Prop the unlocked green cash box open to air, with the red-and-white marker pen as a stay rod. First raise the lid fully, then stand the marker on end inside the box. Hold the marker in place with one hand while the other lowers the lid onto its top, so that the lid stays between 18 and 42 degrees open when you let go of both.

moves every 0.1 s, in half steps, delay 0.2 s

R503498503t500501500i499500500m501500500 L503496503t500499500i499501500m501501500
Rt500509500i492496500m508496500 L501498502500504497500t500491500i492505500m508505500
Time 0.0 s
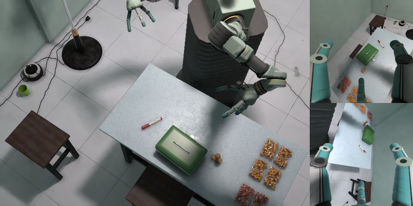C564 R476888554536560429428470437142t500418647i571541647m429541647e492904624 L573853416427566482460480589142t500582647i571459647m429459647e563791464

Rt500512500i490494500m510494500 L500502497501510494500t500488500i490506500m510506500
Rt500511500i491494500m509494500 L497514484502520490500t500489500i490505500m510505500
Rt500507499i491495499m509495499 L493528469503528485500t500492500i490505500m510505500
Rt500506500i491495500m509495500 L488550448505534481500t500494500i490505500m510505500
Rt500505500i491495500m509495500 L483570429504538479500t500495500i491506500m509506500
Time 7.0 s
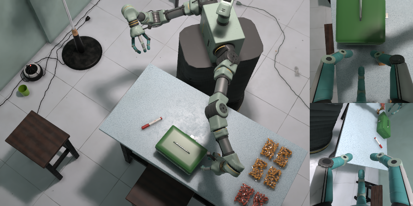C564 R476949554536560429428470437050t500467646i528517647m472517647e492965625 L564963380463588529519477595050t500533646i528484647m472483646e569900430

L493564504
L489568506
L485560510500500500500
L481548515
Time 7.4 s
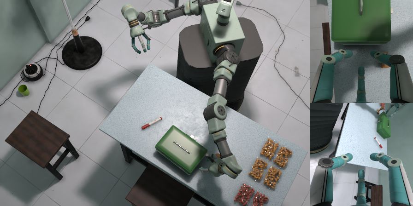C564 R476949554536560429428470437050t500467646i528517647m472517647e492965625 L563972380463588529520477595050t500533646i528484647m472483646e568907429

L478528518
L480512519
L481502518
L483498517
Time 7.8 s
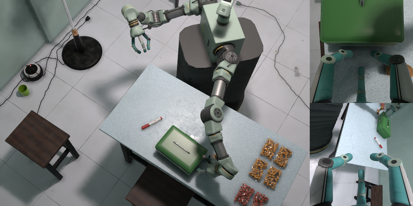C564 R476949554536560429428470437050t500467646i528517647m472517647e492965625 L560980382463588530520476595050t500533646i528484647m472483646e563910430

L483496517
L480496519
L478496521
L477496522i501500500
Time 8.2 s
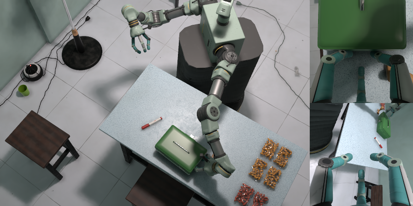C564 R476949554536560429428470437050t500467646i528517647m472517647e492965625 L557981384463588529520476595050t500533646i528484647m472483646e560909431

L478496521t500500501
L480496519
L483496517
L486496514
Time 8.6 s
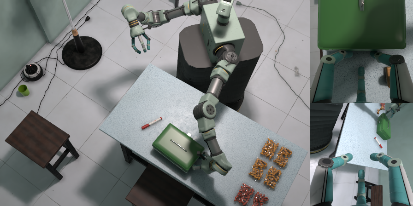C564 R476949554536560429428470437050t500467646i528517647m472517647e492965625 L553981387463588529520477595049t500532647i528483647m472483646e555907434

L490496510t500501500
hold
hold
Lt500502500i502500500
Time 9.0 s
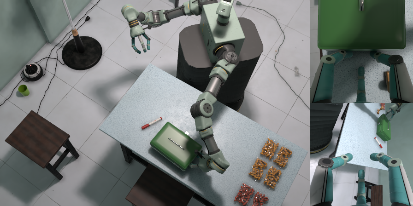C564 R476949554536560429428470437050t500467646i528517647m472517647e492965625 L551981389463588529520477595049t500532647i528483647m472483646e553907435

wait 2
L506482501e509488498
L510464497
L512440495499498498500
L508420501498494494500
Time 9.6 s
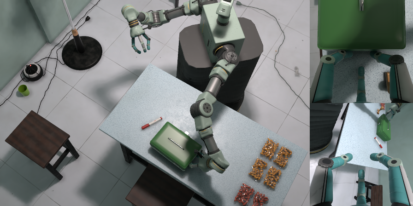C564 R476949554536560429428470437050t500467646i528517647m472517647e492965625 L551980389463588529520476595050t500533647i529483646m472483646e553905435

L490404519495484488500t500499500i499500500
L470398540492474481500
L447402564491468476500
L431412583490468475500
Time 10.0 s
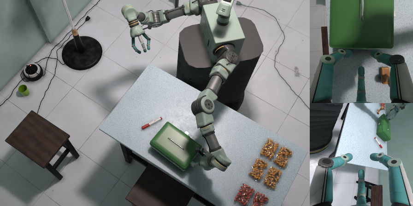C564 R476949554536561429428470437050t500467646i528517647m472517647e492965625 L551968389465590526514477596051t500533647i529483646m472483646e549896441

L421428596492470478500e377472627
L415444601492472481500e383486635
L411458606493474482500e393502637
L408468609493476482500e401518641
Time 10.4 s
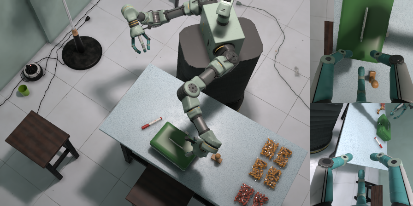C564 R476949554536560429428470437050t500467646i528517647m472517647e492965625 L540954402474595515494483598050t500533647i529483646m472483646e528889461

L407480610494476484500e411534640
L407488610494478484500e422546641
L407500610494478484500e432556641
L407508610494478484500
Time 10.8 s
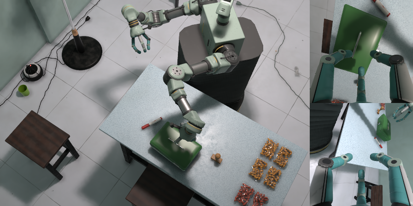C564 R476949554536560429428470437050t500467646i528517647m472517647e492965625 L527950417481598508480488597050t500533647i529483646m472483646e516891478

L408520609494478484500
L411532606494478484500
R503498500 L416548603494476484500
L422562595494476484500e483632596
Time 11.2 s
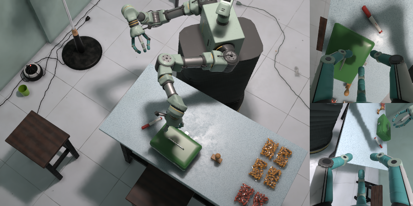C564 R476949554536560429428470437050t500467646i528517647m472517647e492965625 L510951437490599502465495594050t500533647i529483646m472483646e505904506

L436572576493478485500e493642568
L455578555495484488500
L474568532496490493500
L488554517
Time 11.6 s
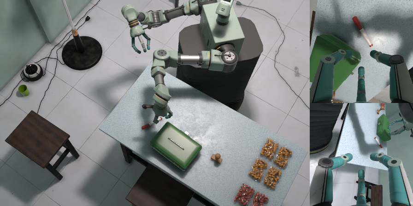C564 R476949554536560429428470437050t500467646i528517647m472517647e492966624 L499960450499600498454501589050t500533647i529483646m472483646e503920518

L498532507
L500514503501500502500
hold
hold
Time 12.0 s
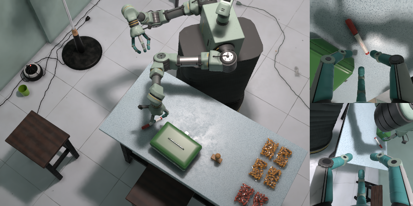C564 R476949554536560429428470437050t500467646i528517647m472517647e492965624 L496970454502600496450504587050t500533647i529483646m472483646e504933522

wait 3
L503498497
L502498496
hold
hold
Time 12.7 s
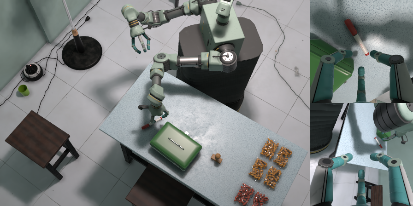C564 R476949554536560429428470437050t500467646i528517647m472517647e492965624 L495971454502600497450503587050t500533647i529483646m472483646e504933522

hold
hold
L503508500
L502522499
L502538499
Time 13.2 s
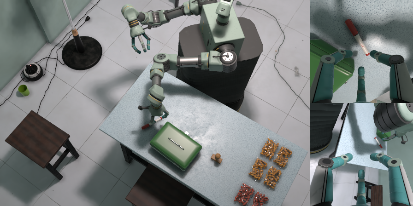C564 R476949554536560429428470437050t500467646i528517647m472517647e492965624 L495971454502600497450503587050t500533647i529483646m472483646e504933521

L500550497
L500556497
L502560496
L503554497
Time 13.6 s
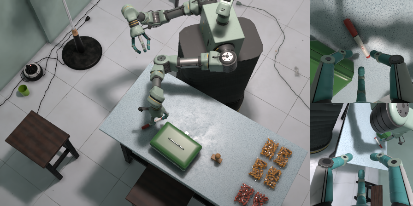C564 R476949554536560429428470437050t500467646i528517647m472517647e492965624 L495977454502600497450503587050t500533647i529483646m472483646e505940521

L503546497t500496500i497502500m503502500
L502532499t500495500i496502500m504502500
L503520500t500495500i496502500m504502500
L503510500t500495500i496502500m504502500
